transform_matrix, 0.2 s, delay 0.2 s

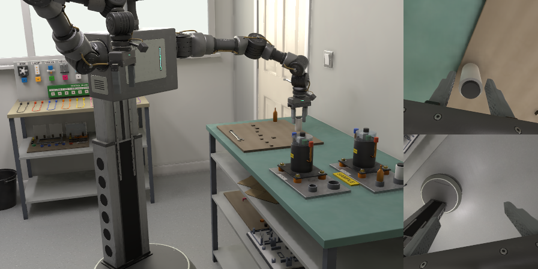R 389 -300 393, 0 0 -100, 50 -87 0, 110. L 402 743 65, -1 0 -100, -37 -93 1, 51. Base. Camera 1664 -1225 666, -68 68 -28, 72 70 -3
right matrix: 0.867 0.498 0.002 0.389 0.498 -0.867 -0.001 -0.300 0.001 0.002 -1.000 0.393; gripper: 0.110
left matrix: 0.928 -0.372 -0.008 0.402 -0.373 -0.928 -0.005 0.743 -0.005 0.007 -1.000 0.065; gripper: 0.051
base: 0.000 0.000 0.000

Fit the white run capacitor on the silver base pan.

right matrix: 0.867 0.498 0.002 0.389 0.498 -0.867 -0.001 -0.301 0.001 0.002 -1.000 0.392
left matrix: 0.928 -0.373 -0.006 0.401 -0.373 -0.928 -0.004 0.743 -0.005 0.006 -1.000 0.057
